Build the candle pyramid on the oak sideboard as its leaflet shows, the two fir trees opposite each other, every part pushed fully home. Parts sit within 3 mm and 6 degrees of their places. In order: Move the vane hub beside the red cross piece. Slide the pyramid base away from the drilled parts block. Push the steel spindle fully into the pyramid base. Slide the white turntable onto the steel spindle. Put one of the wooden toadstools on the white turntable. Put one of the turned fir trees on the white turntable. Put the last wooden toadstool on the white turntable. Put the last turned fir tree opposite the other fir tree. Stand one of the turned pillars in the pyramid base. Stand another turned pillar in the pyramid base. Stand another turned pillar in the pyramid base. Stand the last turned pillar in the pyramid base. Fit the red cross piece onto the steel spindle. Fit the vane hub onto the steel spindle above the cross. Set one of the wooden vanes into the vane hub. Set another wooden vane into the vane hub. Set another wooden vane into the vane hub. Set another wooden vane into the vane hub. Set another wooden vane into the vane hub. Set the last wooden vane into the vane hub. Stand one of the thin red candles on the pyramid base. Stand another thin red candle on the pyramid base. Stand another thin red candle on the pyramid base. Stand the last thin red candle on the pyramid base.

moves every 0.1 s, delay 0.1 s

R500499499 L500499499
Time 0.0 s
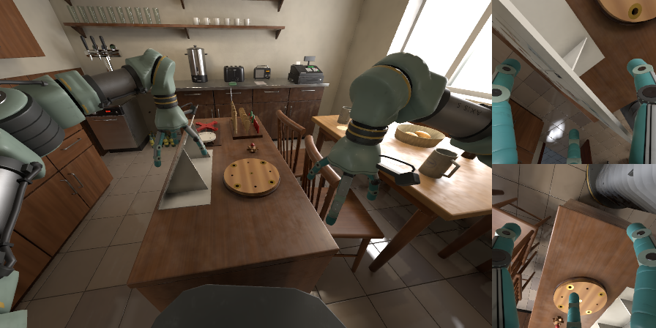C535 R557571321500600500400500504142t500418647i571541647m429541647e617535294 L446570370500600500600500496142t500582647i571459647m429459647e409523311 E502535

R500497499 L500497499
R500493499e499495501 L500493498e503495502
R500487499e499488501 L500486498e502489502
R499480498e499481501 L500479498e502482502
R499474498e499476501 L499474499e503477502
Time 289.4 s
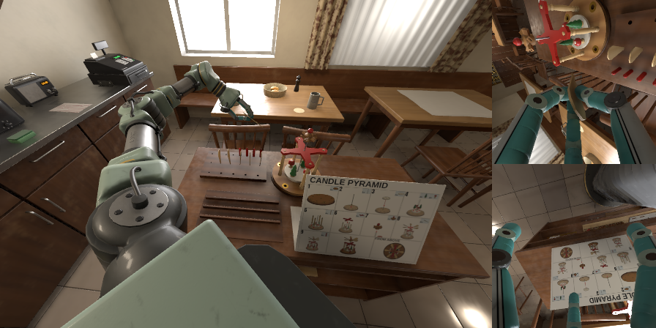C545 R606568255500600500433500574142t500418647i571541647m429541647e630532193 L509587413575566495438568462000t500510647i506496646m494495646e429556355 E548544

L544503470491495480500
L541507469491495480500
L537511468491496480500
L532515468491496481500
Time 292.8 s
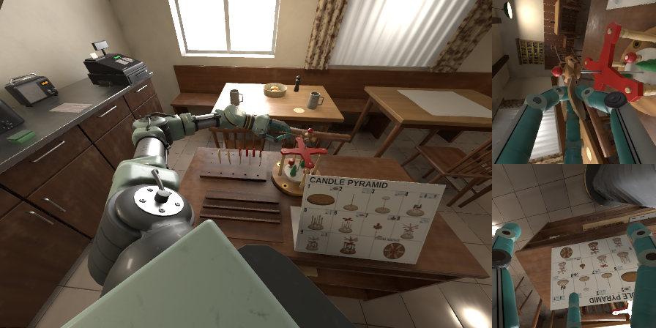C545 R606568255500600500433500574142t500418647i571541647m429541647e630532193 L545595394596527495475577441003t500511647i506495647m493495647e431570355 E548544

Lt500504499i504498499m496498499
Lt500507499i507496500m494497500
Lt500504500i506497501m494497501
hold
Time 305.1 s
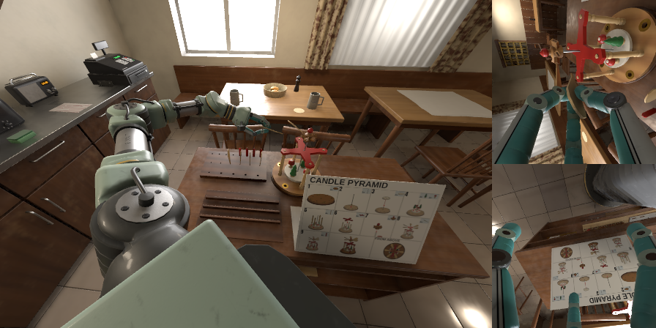C545 R606568255500600500433500574142t500418647i571541647m429541647e630532193 L526593399592540497465576446000t500510647i505495646m494496646e422558351 E548544

L533501480494498489500
L521500489
hold
hold
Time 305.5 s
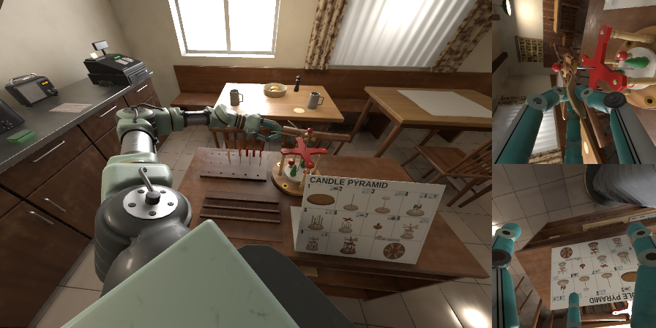C545 R606568255500600500433500574142t500418647i571541647m429541647e630532193 L536594393596528497476576439000t500510647i505495646m494496646e424561352 E548544

hold
hold
hold
L504499499501501499500
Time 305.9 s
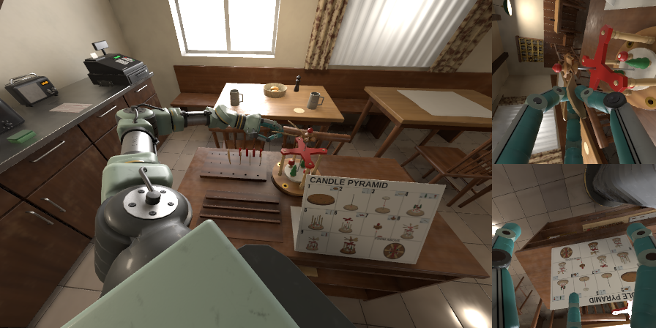C545 R606568255500600500433500574142t500418647i571541647m429541647e630532193 L536593393596528497476576440000t500510647i505495646m494496646e425561353 E548544

L508500500501502498500
L509500500
L508500499
L506500498
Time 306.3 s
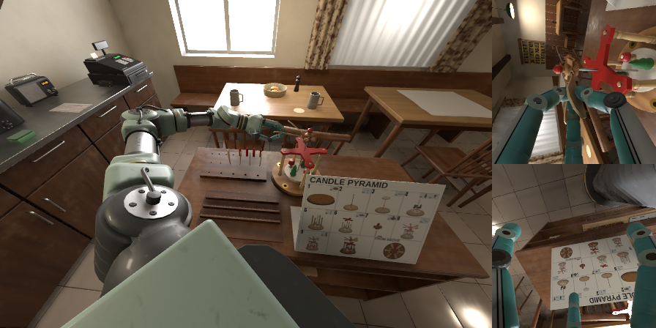C545 R606568255500600500433500574142t500418647i571541647m429541647e630532193 L539594393596526495476577441000t500510647i505495646m494496646e427563353 E548544

L506500498
L505499498
L505499498
hold
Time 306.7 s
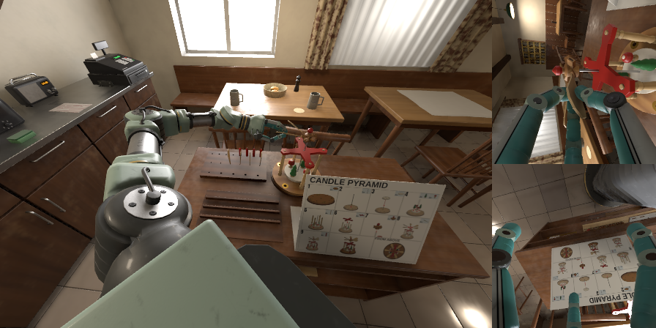C545 R606568255500600500433500574142t500418647i571541647m429541647e630532193 L541594393596526495476577441000t500510647i505495646m494496646e428564354 E548544

hold
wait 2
L502498498
L504499498
L507500498
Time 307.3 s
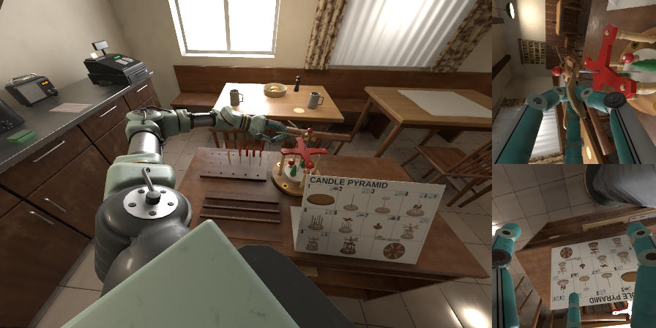C545 R606568255500600500433500574142t500418647i571541647m429541647e630532193 L541594393596526495476577441000t500510647i505495646m494496646e429564354 E548544

L507500499
L506500499
Lt500492496i491506495m508506495
L502499498t500497498i497502498m503502498
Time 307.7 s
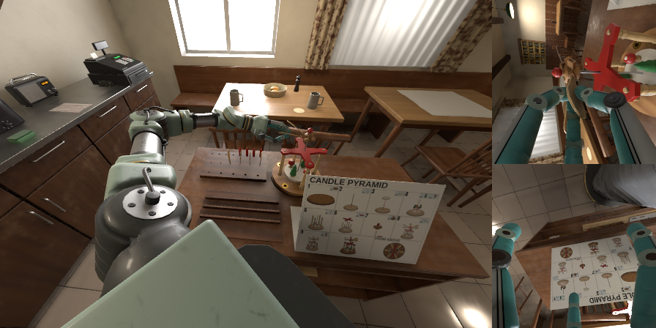C545 R606568255500600500433500574142t500418647i571541647m429541647e630532193 L544595393596526495476577441000t500510647i505495646m494496646e431565355 E548544

Lt500501500i501500500m499500500
Lt500502500i502499500m498499500
Lt500503500i503499500m497498500
Lt500504500i504498500m496498500
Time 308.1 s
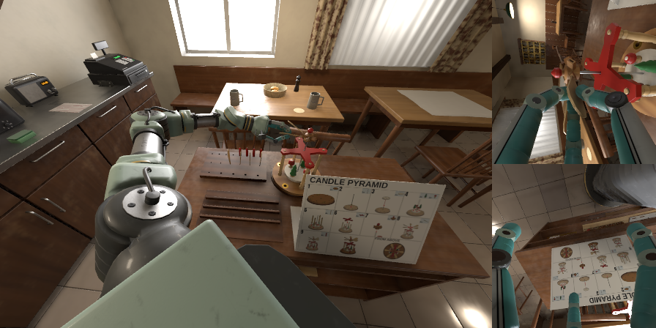C545 R606568255500600500433500574142t500418647i571541647m429541647e630532193 L544595393596526495476577441004t500512647i507494647m492495646e431565355 E548544

Lt500506499i507497500m494497500
Lt500504499
Li505498500m496498500
hold
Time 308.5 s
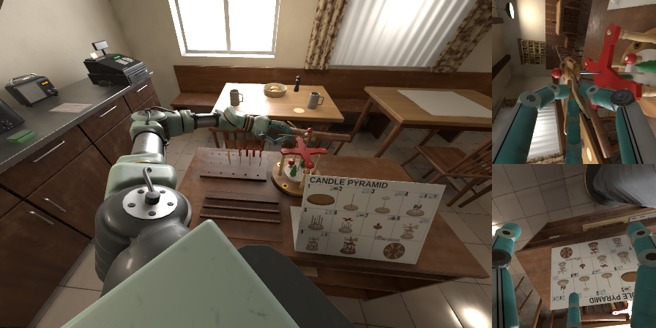C545 R606568255500600500433500574142t500418647i571541647m429541647e630532193 L544595393596526495476577441016t500517647i512492647m487492646e431565355 E548544

L499498499500501500500
L499498501500503500500i501500500
L498498503500505501500
L499498507500508502500
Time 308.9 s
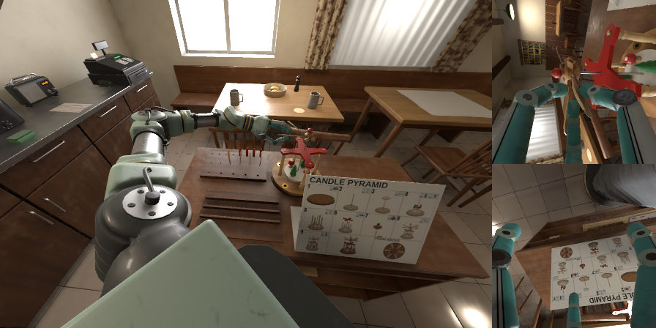C545 R606568255500600500433500574142t500418647i571541647m429541647e630532193 L544595393596526494476577441019t500518646i515491647m485491646e432565355 E548544

L500499511501510504500
L503499515503511507500
L505499517505510510500
L506497517507508511500
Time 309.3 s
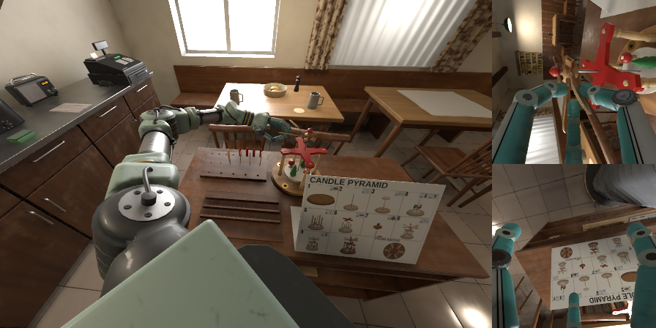C545 R606568255500600500433500574142t500418647i571541647m429541647e630532193 L544595397594530484466576445019t500518646i515491647m485491646e438565358 E548544

L507497516508508511500
L508497515509508511500
L510496515510508511500
L511496514511507510500
